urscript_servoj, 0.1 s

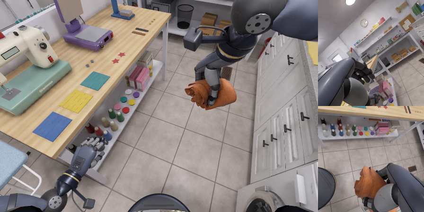R joints 116 46 -99 124 100 -81 58, 387 -131 443, -40 -14 -91, 85 31 -42, 20, tips 16 28 125, 21 63 126, 4 63 125, -13 58 122, -28 59 109. L joints 6 72 -80 121 -84 -54 129, 351 226 161, 63 -23 -75, -70 26 -67, 32, tips 15 -23 124, 21 -70 125, 4 -70 125, -12 -71 122, -27 -73 109. Torso joints 825. Base. Head 0 54. Camera 124 0 767, 59 0 -81, 0 -100 0
servoj([2.0235, 0.7991, -1.7356, 2.1701, 1.7483, -1.4157, 1.0063]) # right
rq_move(201) # right
set_thumb([0.016, 0.028, 0.125]) # right
set_index([0.021, 0.063, 0.126]) # right
set_middle([0.004, 0.063, 0.125]) # right
set_ring([-0.013, 0.058, 0.122]) # right
set_little([-0.028, 0.059, 0.109]) # right
servoj([0.1095, 1.2495, -1.3877, 2.1091, -1.4692, -0.9498, 2.2562]) # left
rq_move(170) # left
set_thumb([0.015, -0.023, 0.124]) # left
set_index([0.021, -0.070, 0.125]) # left
set_middle([0.004, -0.070, 0.125]) # left
set_ring([-0.012, -0.071, 0.122]) # left
set_little([-0.027, -0.073, 0.109]) # left
set_torso([0.825])
set_base([0.000, 0.000, 0.0000])
set_head([-0.0011, 0.9408])

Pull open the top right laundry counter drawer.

servoj([2.0239, 0.7992, -1.7352, 2.1710, 1.7486, -1.4158, 1.0067]) # right
rq_move(208) # right
set_thumb([0.015, 0.030, 0.124]) # right
set_index([0.021, 0.062, 0.125]) # right
set_middle([0.004, 0.063, 0.124]) # right
set_little([-0.027, 0.060, 0.109]) # right
set_base([0.005, 0.000, 0.0004])
